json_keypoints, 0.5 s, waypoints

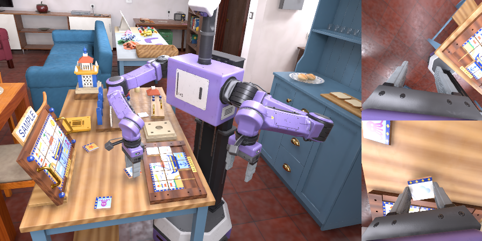R 498 44 52, 1 0 -100, -20 -98 -1, 55. L 340 421 191, -1 0 -100, -4 -100 0, 67. Base. Camera 979 725 733, -65 -59 -48, -70 71 6
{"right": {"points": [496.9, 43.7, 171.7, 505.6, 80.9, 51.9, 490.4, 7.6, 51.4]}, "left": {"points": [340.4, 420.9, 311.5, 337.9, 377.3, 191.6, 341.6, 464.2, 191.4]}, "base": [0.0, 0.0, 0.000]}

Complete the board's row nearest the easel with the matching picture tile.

{"right": {"points": [369.7, 18.4, 183.7, 386.1, 46.1, 63.6, 352.8, -9.6, 63.8]}, "left": {"points": [339.9, 420.4, 311.8, 337.5, 376.9, 191.8, 341.2, 463.8, 191.8]}, "base": [-0.1, 0.0, 0.000]}
